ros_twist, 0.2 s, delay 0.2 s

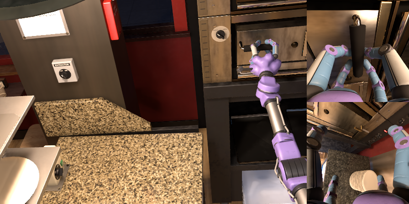R 466 -696 1530, 59 -61 -53, -74 -67 -5, 195, tips 0 -110 179, 109 0 179, 0 109 179, -109 0 179. L 1014 -38 1371, 90 -38 22, 12 70 70, 33, tips 0 26 178, 26 -3 176, 4 -26 176, -26 3 176. Camera -387 718 2303, 79 -12 -61, -25 -96 -14

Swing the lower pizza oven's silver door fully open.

right_twist: {linear: {x: -0.001, y: -0.001, z: 0.000}, angular: {x: 0.00, y: 0.00, z: 0.00}}
right_gripper: {position: 0.195}
right_thumb: {thumb_x: 0.000, thumb_y: 0.000, thumb_z: 0.000}
right_index: {index_x: 0.000, index_y: 0.000, index_z: 0.000}
right_middle: {middle_x: 0.000, middle_y: 0.000, middle_z: 0.000}
right_ring: {ring_x: 0.000, ring_y: 0.000, ring_z: 0.000}
left_twist: {linear: {x: -0.046, y: 0.018, z: -0.030}, angular: {x: -0.09, y: -0.27, z: 0.00}}
left_gripper: {position: 0.000}
left_thumb: {thumb_x: 0.000, thumb_y: -0.011, thumb_z: -0.003}
left_index: {index_x: -0.009, index_y: 0.000, index_z: -0.003}
left_middle: {middle_x: -0.001, middle_y: 0.011, middle_z: -0.003}
left_ring: {ring_x: 0.000, ring_y: 0.000, ring_z: 0.000}
